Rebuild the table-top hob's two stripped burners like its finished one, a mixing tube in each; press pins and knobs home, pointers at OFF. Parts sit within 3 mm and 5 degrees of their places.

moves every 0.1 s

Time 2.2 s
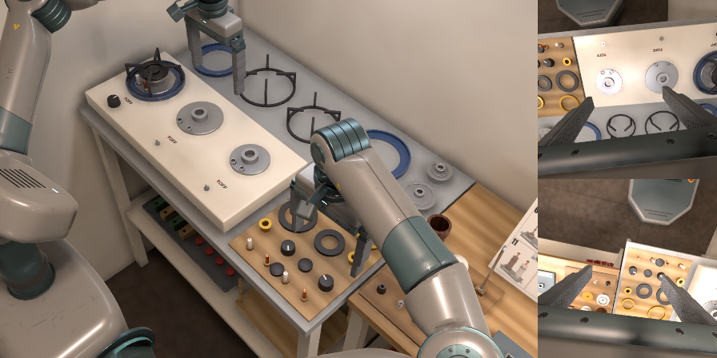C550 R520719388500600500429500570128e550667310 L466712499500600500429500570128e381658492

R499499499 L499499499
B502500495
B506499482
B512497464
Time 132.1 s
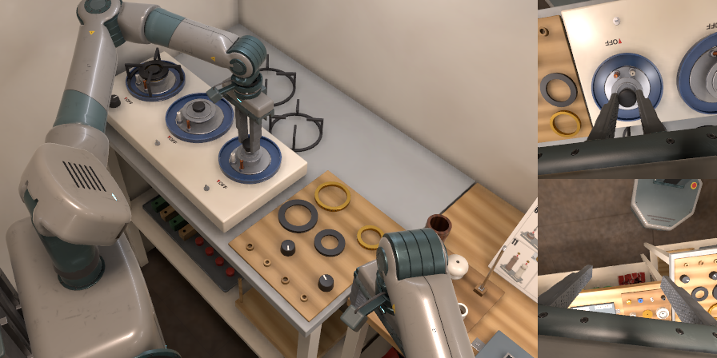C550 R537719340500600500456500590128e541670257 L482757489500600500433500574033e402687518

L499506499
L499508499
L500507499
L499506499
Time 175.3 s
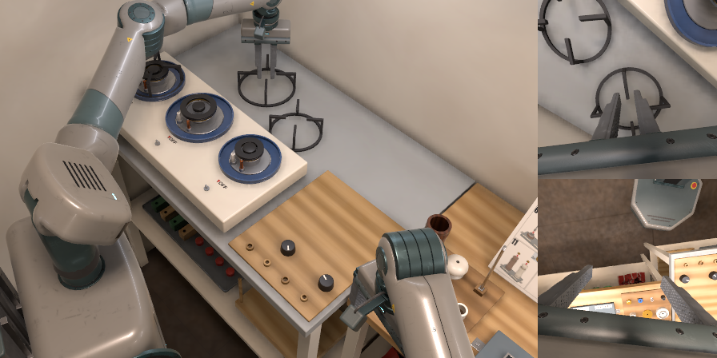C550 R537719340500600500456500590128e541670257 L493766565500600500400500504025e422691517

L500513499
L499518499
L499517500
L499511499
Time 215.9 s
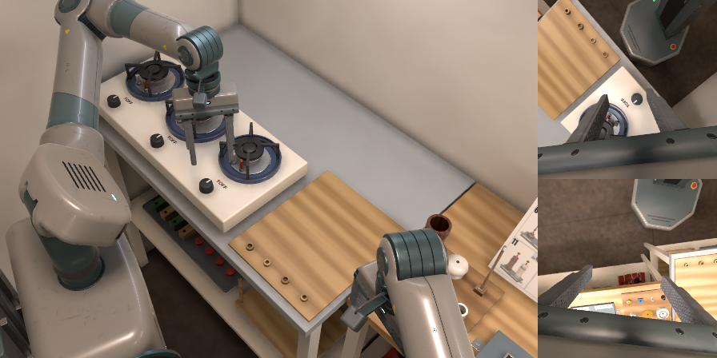C550 R537719340500600500456500590128e541670258 L463736458503598483401500484069e393683517

hold
hold
hold
hold
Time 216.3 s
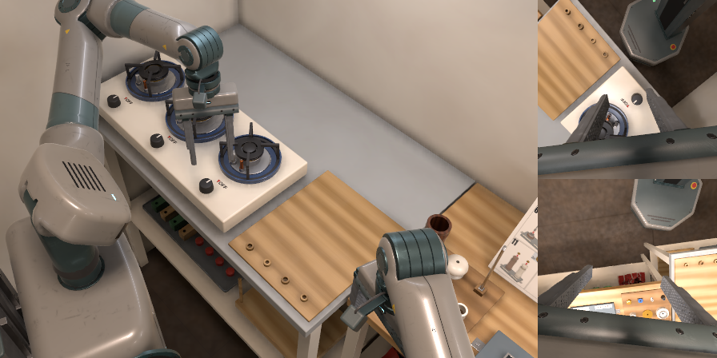C550 R537719340500600500456500590128e541670257 L463736458503598483401500484069e393683517

hold
hold
hold
hold
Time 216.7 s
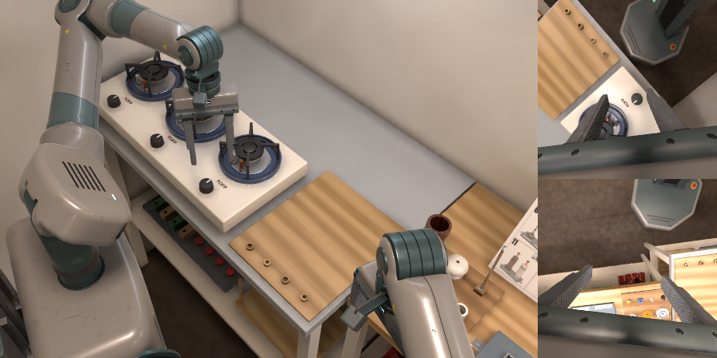C550 R537719340500600500456500590128e541670257 L463736458503598483401500484069e393683517

done
